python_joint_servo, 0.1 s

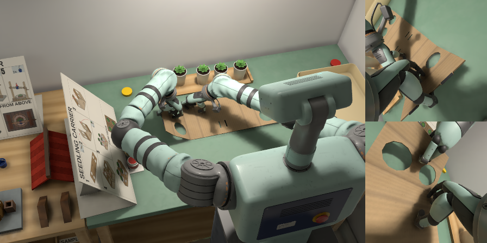R joints 64 -2 -39 36 70 -55 -16, 571 105 1, 1 2 -100, 48 88 3, 23, tips 13 15 90, 13 64 92, 5 37 63. L joints 65 47 -64 76 109 -90 -25, 525 222 54, 1 47 -88, 2 88 47, 23, tips 13 -15 90, 13 -64 91, 5 -37 62. Torso joints 269. Base. Camera -426 414 1363, 57 -15 -81, -24 -97 1
right.servo_j([1.118, -0.039, -0.687, 0.625, 1.225, -0.959, -0.275])
right.gripper.move(0.023)
right.move_thumb(0.013, 0.015, 0.090)
right.move_index(0.013, 0.064, 0.092)
right.move_middle(0.005, 0.037, 0.063)
left.servo_j([1.135, 0.815, -1.119, 1.329, 1.904, -1.570, -0.436])
left.gripper.move(0.023)
left.move_thumb(0.013, -0.015, 0.090)
left.move_index(0.013, -0.064, 0.091)
left.move_middle(0.005, -0.037, 0.062)
torso.move(0.269)
base.move(0.000, 0.000, 0.000)

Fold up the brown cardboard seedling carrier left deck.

right.servo_j([1.124, -0.047, -0.686, 0.598, 1.227, -0.951, -0.290])
right.gripper.move(0.025)
right.move_thumb(0.013, 0.014, 0.091)
right.move_index(0.013, 0.066, 0.094)
left.servo_j([1.059, 0.819, -1.069, 1.270, 1.901, -1.496, -0.578])
